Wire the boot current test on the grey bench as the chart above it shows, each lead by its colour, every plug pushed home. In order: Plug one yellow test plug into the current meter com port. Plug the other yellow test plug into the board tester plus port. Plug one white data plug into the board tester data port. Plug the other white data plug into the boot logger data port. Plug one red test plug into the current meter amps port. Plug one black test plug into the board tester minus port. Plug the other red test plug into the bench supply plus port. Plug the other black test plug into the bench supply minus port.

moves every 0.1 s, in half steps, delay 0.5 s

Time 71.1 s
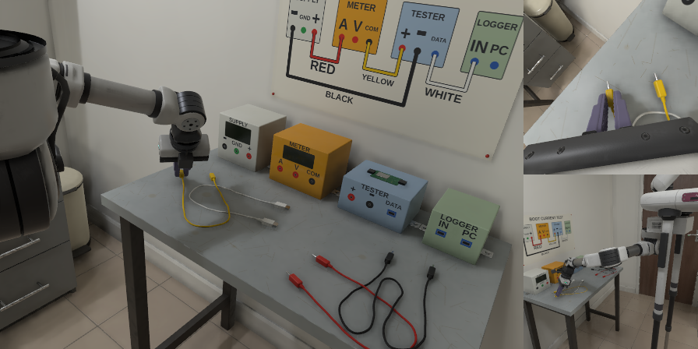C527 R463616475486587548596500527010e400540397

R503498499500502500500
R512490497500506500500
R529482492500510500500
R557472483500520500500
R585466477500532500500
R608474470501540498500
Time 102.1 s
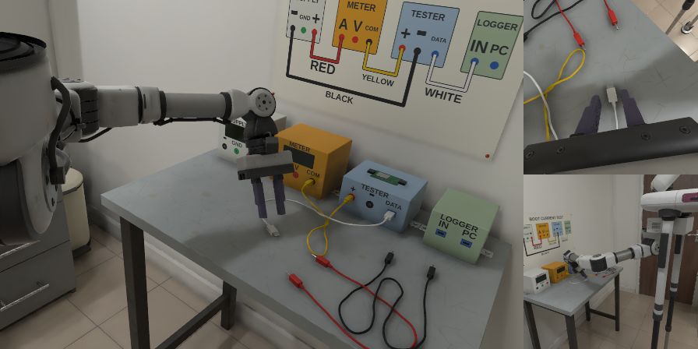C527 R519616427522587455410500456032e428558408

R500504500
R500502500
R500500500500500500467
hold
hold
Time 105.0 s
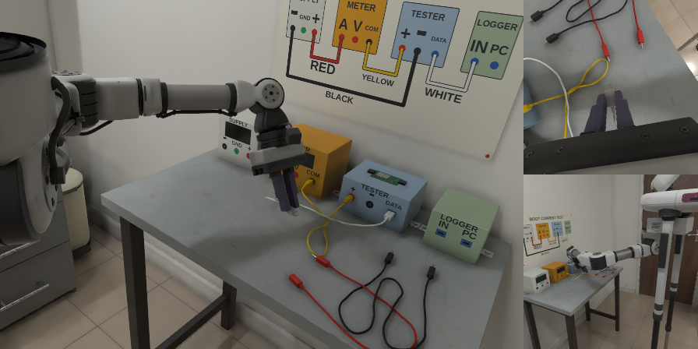C527 R531607423534587464428500431014e428553408

R590500479501432498500
R589500481501432498500e581468508
R589500481502432501500e595476502
R587500480502432501500
R589502481503432499500
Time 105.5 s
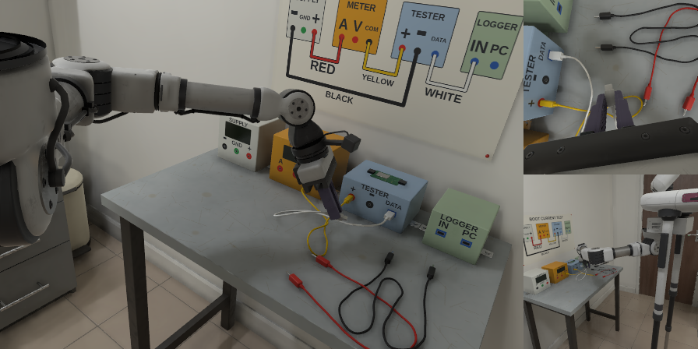C527 R555606418548587490480500402014e437546410

R587508480503432499500
R586518484502436501500
R580528486502440501500
R565530494502452501500
R552526503503466499500
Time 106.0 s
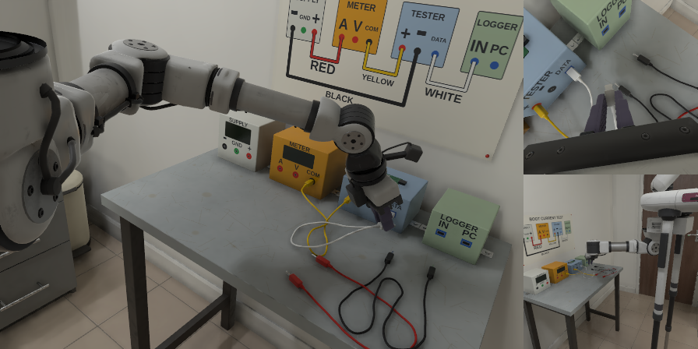C527 R578606412545587520540500408014e462540410

R535516515501482498500
R521508517500492500500
R511502514
R506500505
hold
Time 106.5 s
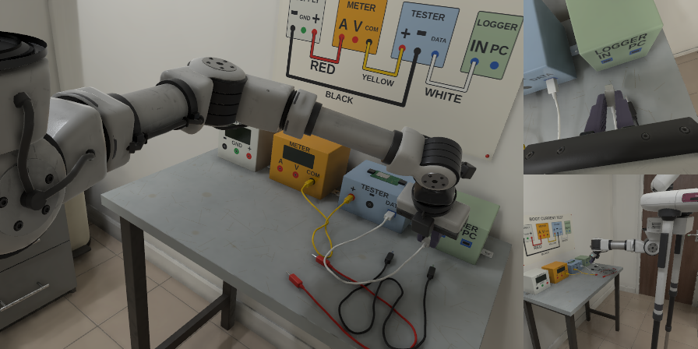C527 R597612410531587538577500436014e490544400

hold
hold
R501500503
R504498506
R505498509
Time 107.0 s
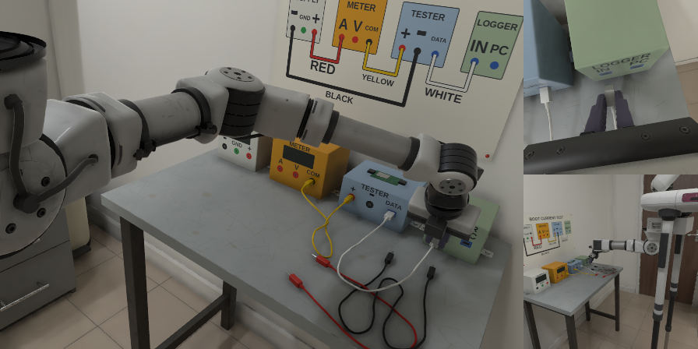C527 R601613412530587539579500439014e494546398

R505498509
R506498510
R507498508
R507498508
R507500508
R507500508
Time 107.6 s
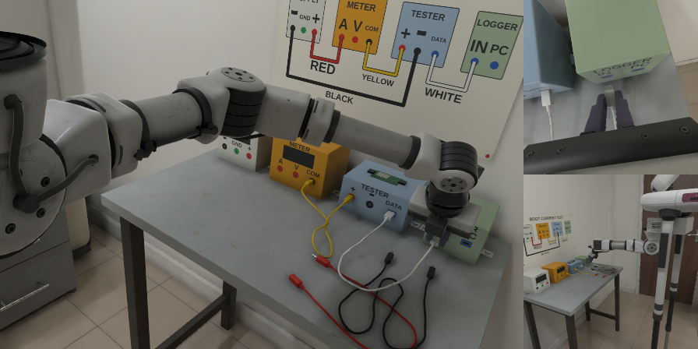C527 R601613414530587540579500439014e495546398

R507500508
R506500510
R507500512
R508500515
R510500516
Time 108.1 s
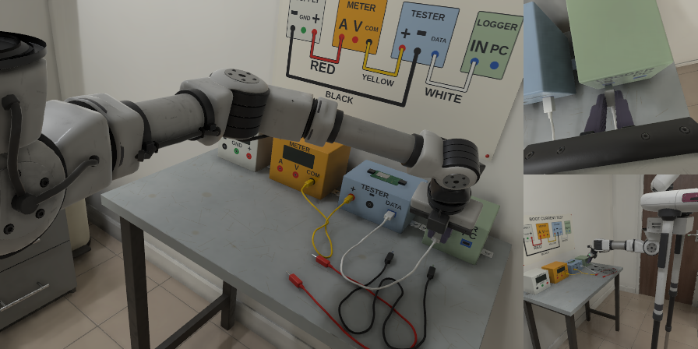C527 R603613416530587539579500439014e496546397

R512500517
R511502519
hold
R505500512
R504500506
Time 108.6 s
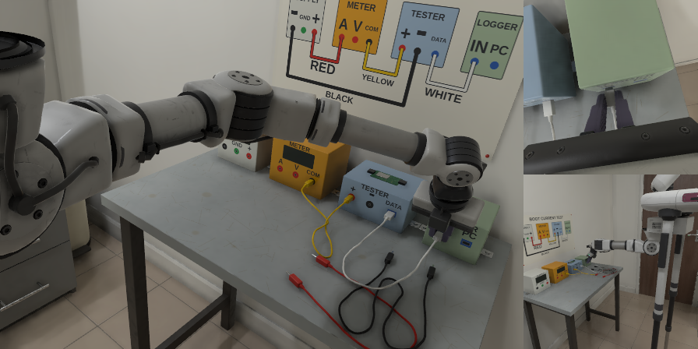C527 R604613417529588538579500439014e498546396

R500500504
R500500504
R500500504
hold
hold
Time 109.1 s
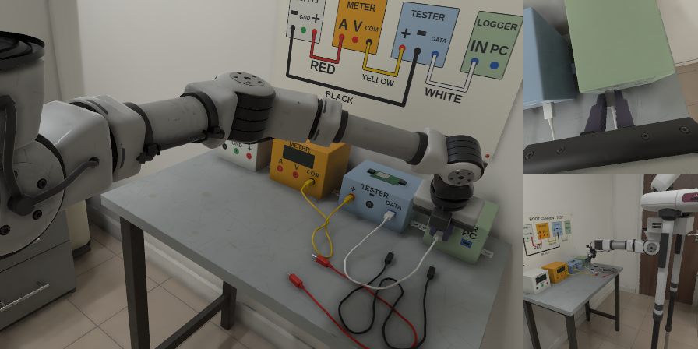C527 R605613418529587539579500439014e498546396

R500500500500500500500
hold
hold
hold
R500500500500500500518
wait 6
R496492498
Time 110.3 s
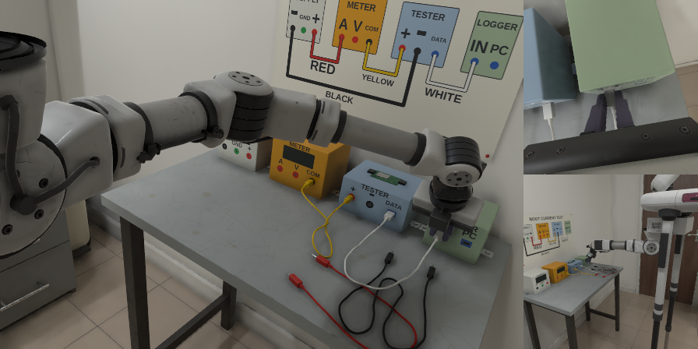C527 R605613418530587539579500439017e497546396

R494482495
R484466488501496498500
R474456481501490498500
R460462478502478501500
R443478479500466500497
R427492480500452500500
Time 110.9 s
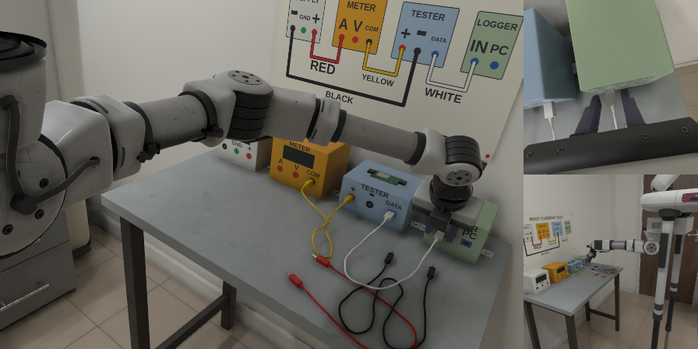C527 R604611417530587539579500439032e497545397

R416500481500440500500
R409500480499434502500
R406500479499432502500
R406500479499430502500
R406502479501432503500
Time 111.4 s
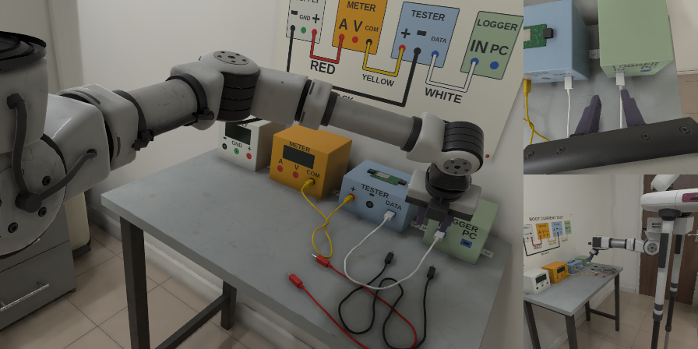C527 R591604412521586546592499460032e491539400

R406502479501432503500e484478506
R406502479500432500500e482452505
R413510482500436500500e482460505
R421522484499444502500e485472504
R443540485499458502500e489494504
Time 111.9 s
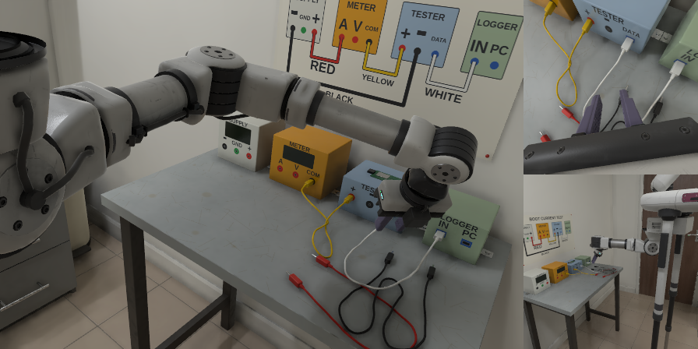C527 R567604407491587549598499519029e486539403

R462544491499472502500
R480538495499484502500
R494524499
R500512500
hold
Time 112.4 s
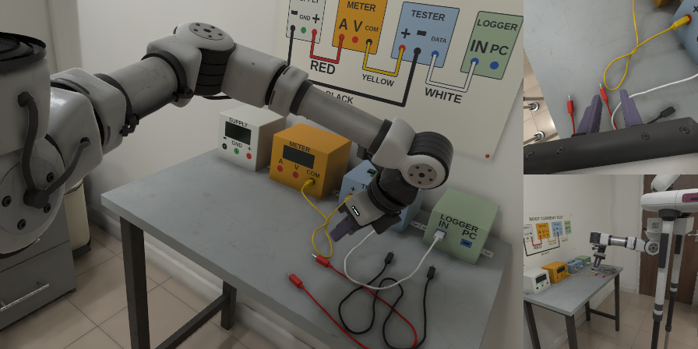C527 R546608402468586539576499565029e481532404

hold
hold
R499504502
R496510503498500499500
R496520505498498499500
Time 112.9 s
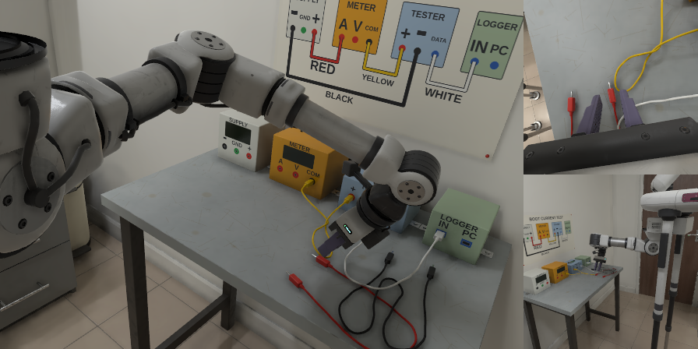C527 R544614402465586536571499570029e482535404

R496528505
R496532503
R498530499
R500520500
R500510500
R500504500
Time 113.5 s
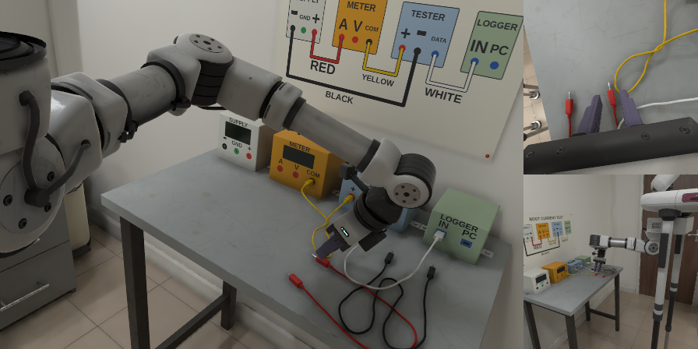C527 R543618403465587535571500571029e481537405

hold
R500500500500500500470
hold
hold
hold
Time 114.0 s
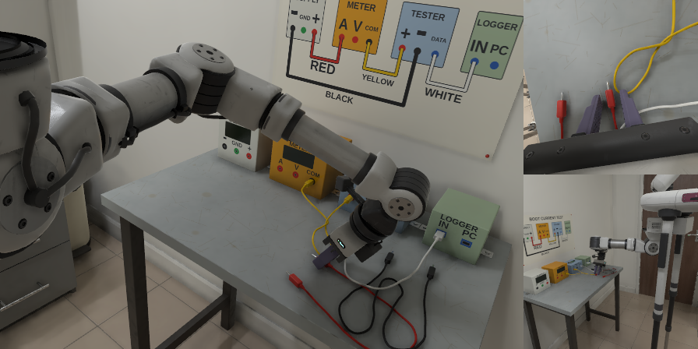C527 R543622403465587535571500571029e482539405

hold
hold
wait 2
R500498500
R500482500
R500466500
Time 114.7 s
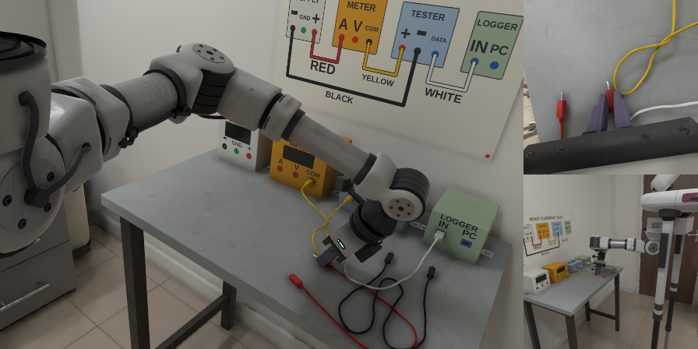C527 R543622403465587535571500571010e482539405

R500458500
R500460500
R500474500
hold
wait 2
R495492511500506500500
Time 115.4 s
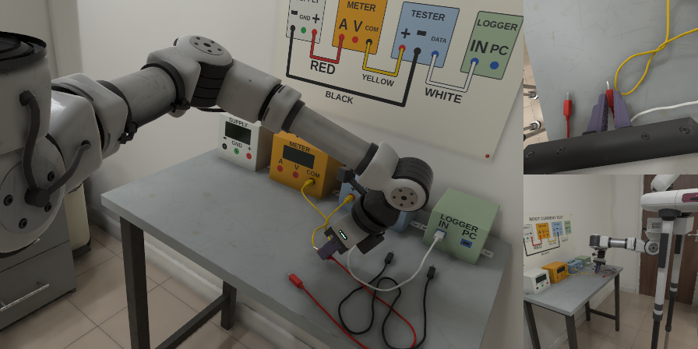C527 R543617403465587535571499571010e481536405

R490480526500516500500
R480468550500530500500
R469464572500544500500
R463474591500556500500
R457486602500562500500
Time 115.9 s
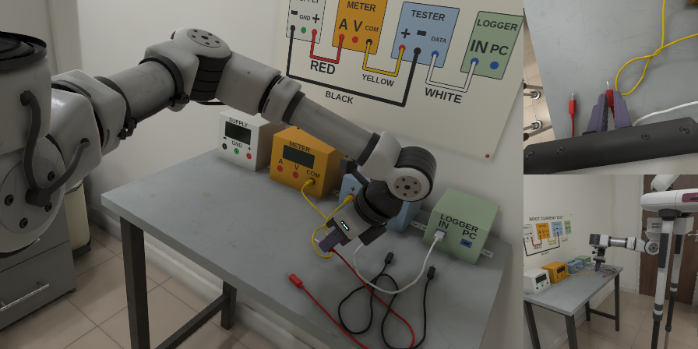C527 R543613403465587536572500570010e480534405

R455496607500566500500
R454500609500566500500
R454500609500566500500
R454502609500568500500
R455508607500568500500
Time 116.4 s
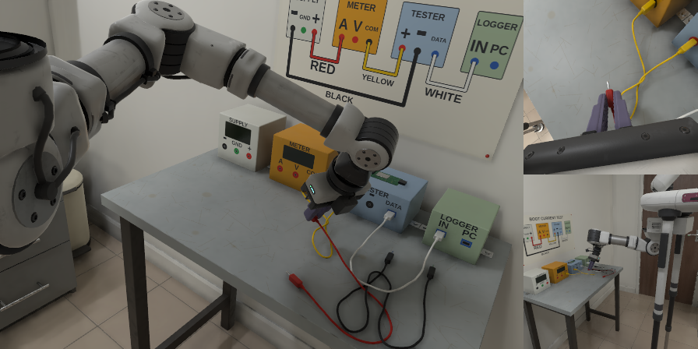C527 R535606423483587547594500535010e460525409

R457518606498566499500
R464528598498558499500
R472534584501548498500
R488530565501534498500
R501518547500520500500
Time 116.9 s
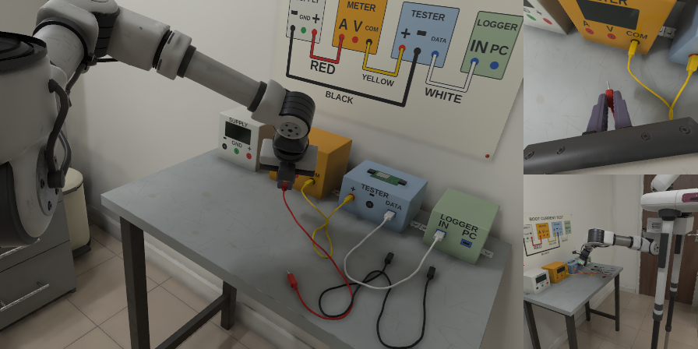C527 R524606449509587549598501480010e437522408

R510508529500508500500
R510502516
R505500509
hold
hold
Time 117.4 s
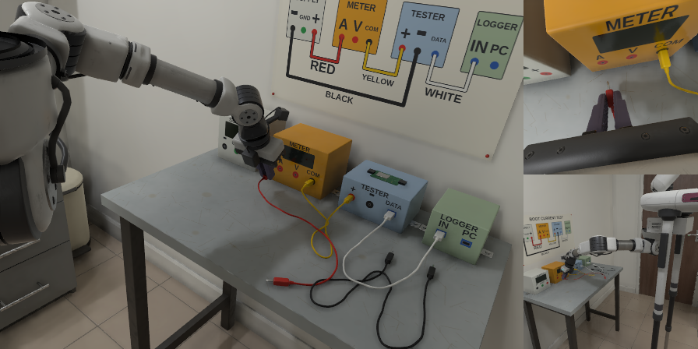C527 R517613472530587540580500440010e425532408

hold
R502500501
R505498504500502500500
R508498506
R508498506
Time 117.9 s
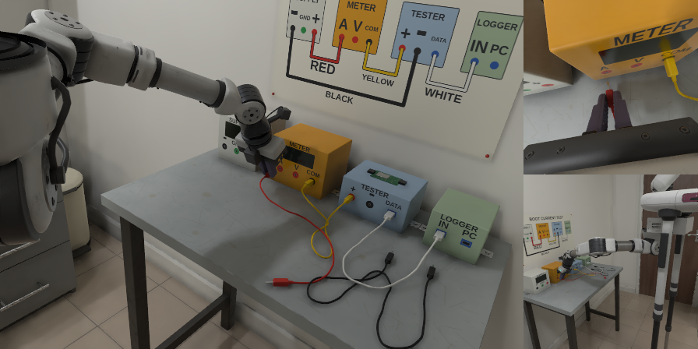C527 R519614474530587540580500440010e427533408

R508500506
R506500510
R506500510
R507500508
R507500508
R507500508
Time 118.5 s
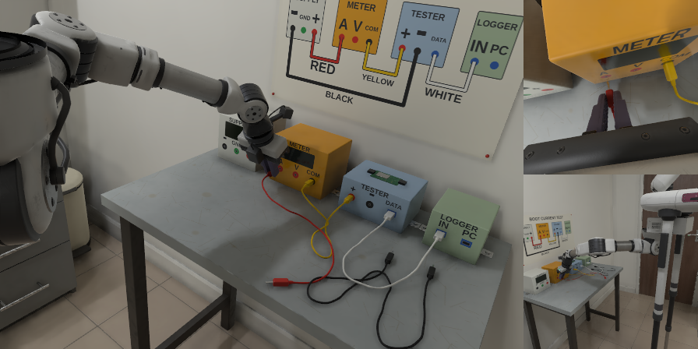C527 R520613475530587539579500439010e428534409

R509502509
R508500511
R508500511
R510502512
R512502512
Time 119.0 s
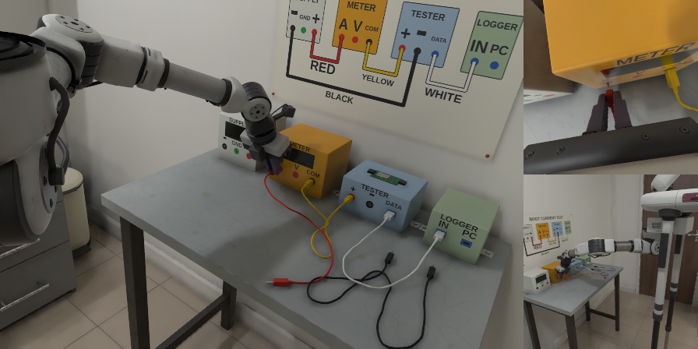C527 R522613478530587539579500439010e431535409

R513502515
hold
R505502504
R504502502
hold
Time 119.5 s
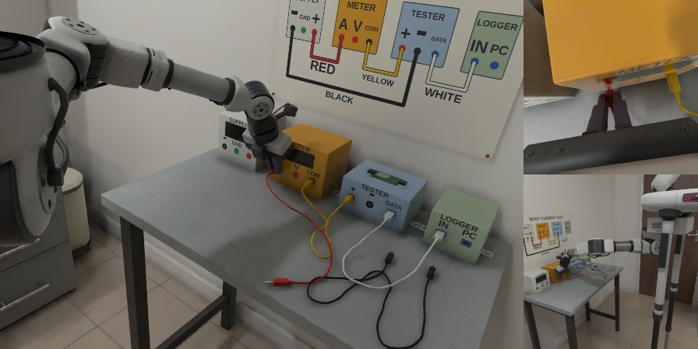C527 R523613479530587539580500439010e433535410

hold
R504500502
R500500500500500500500
hold
hold
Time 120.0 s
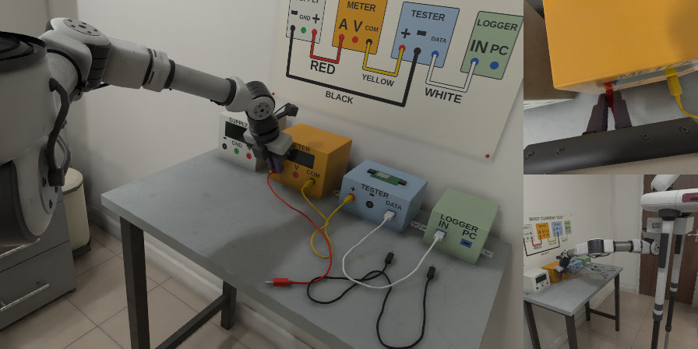C527 R523613479530587539579500439010e433535410

hold
R500502500500500500519
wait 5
R500496500
R499488497
R496478489
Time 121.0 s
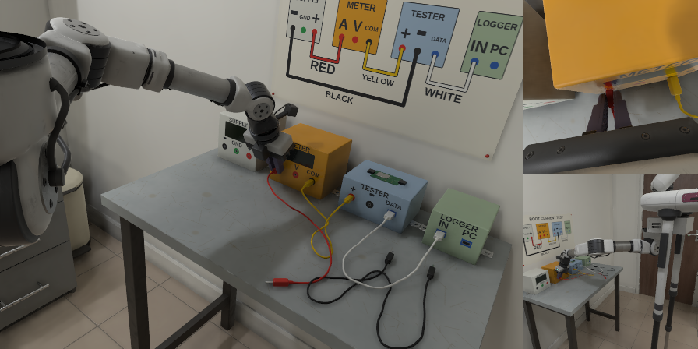C527 R523613479530587540579500439016e432535410

R495464478
R499458466
R517466451
R543482434500500500500
R565494416500498500500
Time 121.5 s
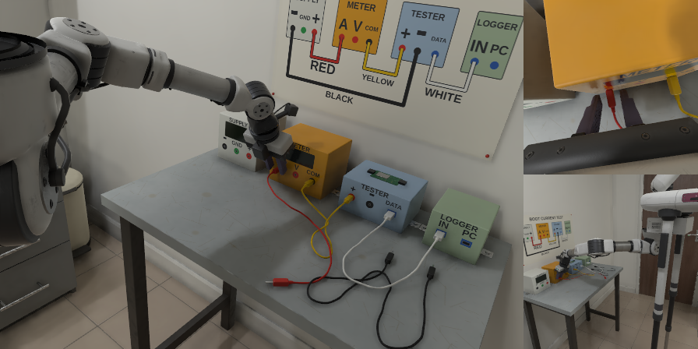C527 R523612479530587540579500439029e432535410

R578498404500496500500
R585500399
R587500400500498500500
R585502399500496500500
R585500399
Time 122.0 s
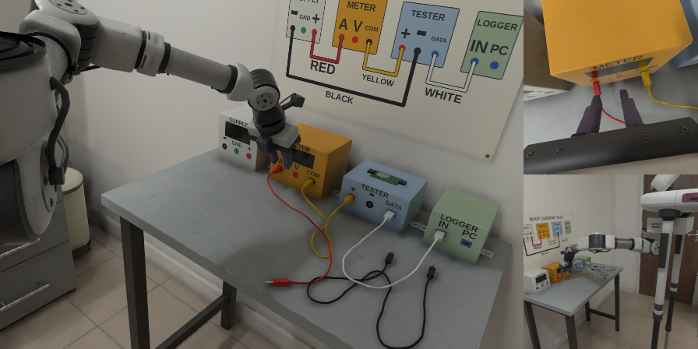C527 R528604466530587540580500440029e432526408

R586500397500498500500
R586500397500498500500
R584504401500496500500e593500487
R579512407
R565526421500498500500
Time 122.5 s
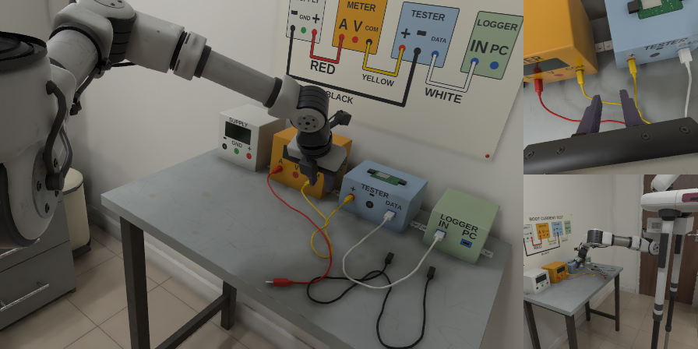C527 R550604439529587541582500442029e449524409

R549540440
R527542467
R512534484
R504518495
R501508498
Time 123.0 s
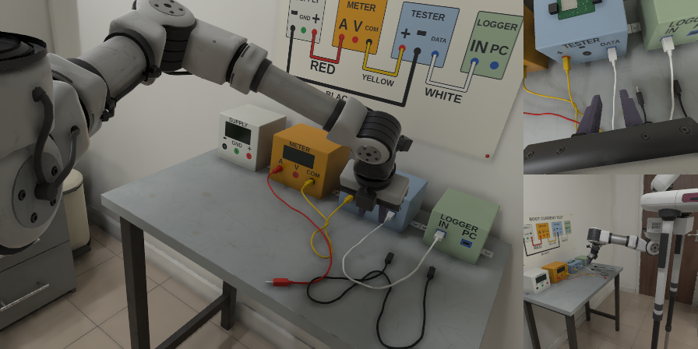C527 R571606414528587542583500444029e473526406

hold
hold
hold
R501504503500498500500
R502510505500496500500
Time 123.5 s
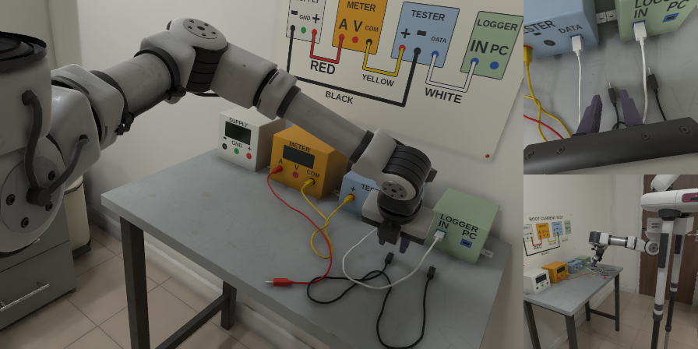C527 R577614407528587542583500444029e479531405

R504522506500496500500
R505528507500496500500
R505530504
R502528501
R500520500
R500510500
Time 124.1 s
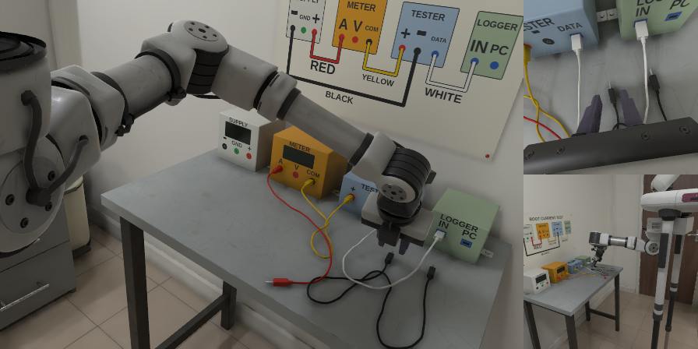C527 R577615407527587542584500445029e479532405

hold
hold
R500500500500500500470
hold
hold
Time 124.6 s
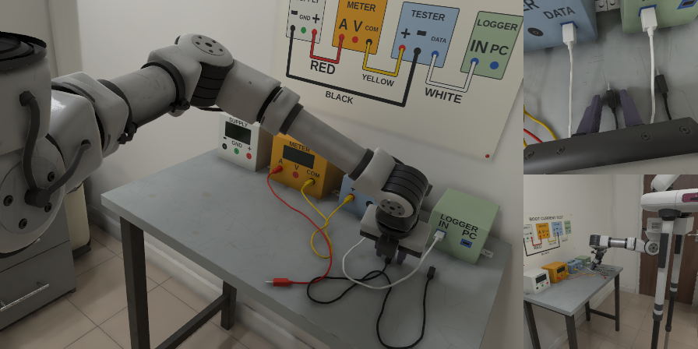C527 R578622408526587542585500447029e481537405

hold
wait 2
R500498500
R500482500
R500466500
R498456499
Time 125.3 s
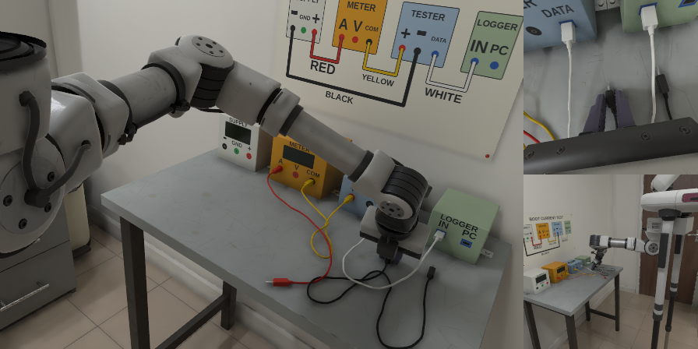C527 R578622408526587542585500447011e481537405

R500460500
R500474500
hold
hold
hold
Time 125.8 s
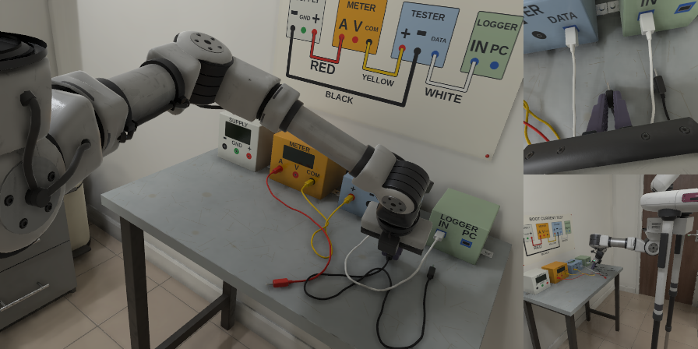C527 R578618408527587543585500447010e480533405

R494492513
R486482529500502500500
R471478555500506500500
R460482574500510500500e439480515
R455500587498510499500
R462518586500508500500
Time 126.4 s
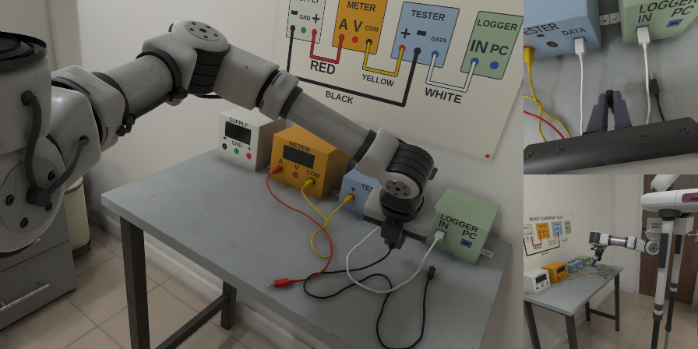C527 R577613408526587542585500447010e479531405

R478526572500506500500
R496518554
R504508533500502500500
R507502517
R505500507
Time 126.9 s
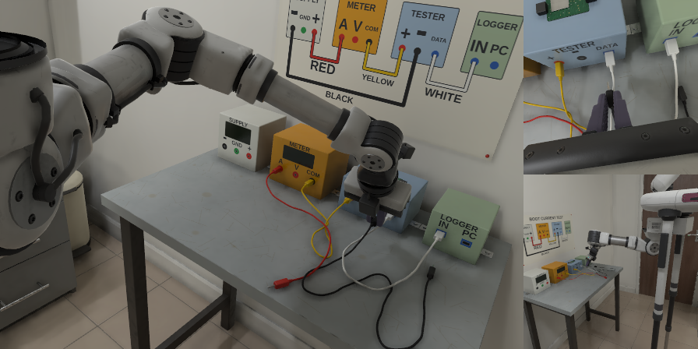C527 R569610426529587540581500442010e465530409

hold
hold
hold
R503498504
R505498507
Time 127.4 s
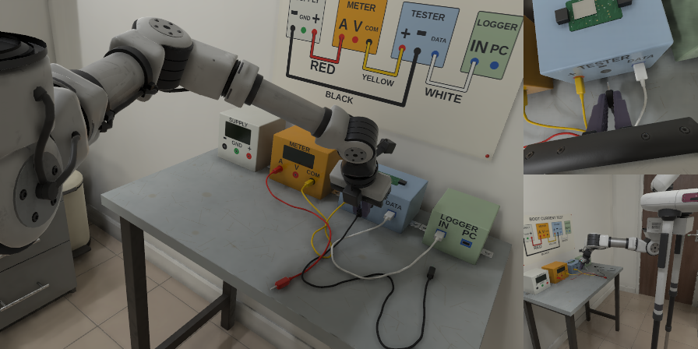C527 R568614436530587540580500439010e465533409

R507498508
R507498508
R507498508
R507500508
R505500507
R505500507
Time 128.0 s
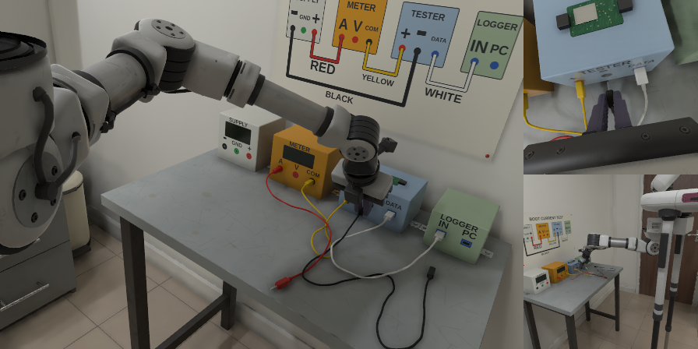C527 R569613437530587540580500440010e466533409

R506500510
R506500510
R508498511
R508500511
R508498511
